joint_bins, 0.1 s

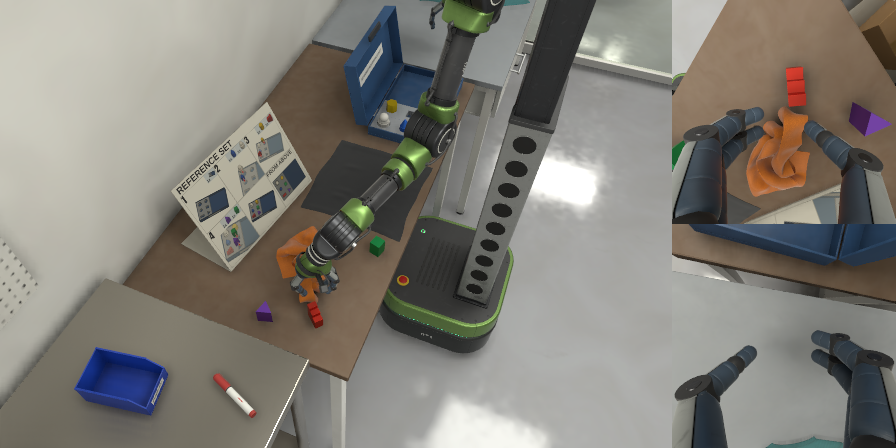R joints 58 8 83 -25 -103 -77, 290 -569 142, 20 14 -97, 95 23 23, 60, tips 0 -39 145, 12 38 146, -12 38 146. L joints 71 7 75 26 -51 137, 274 658 100, 0 -2 -100, 78 62 -1, 44, tips 0 31 146, 12 -30 147, -12 -30 147. Torso joints 831. Base. Camera -87 1353 1363, 25 -57 -78, -92 -39 -1

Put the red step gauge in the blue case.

128 128 128 128 128 128 121 128 128 128 128 128 128 128 128 128 128 130 126 123 132 137 89 128 128 128 128 128 128 128 128 128 128 128 128 128
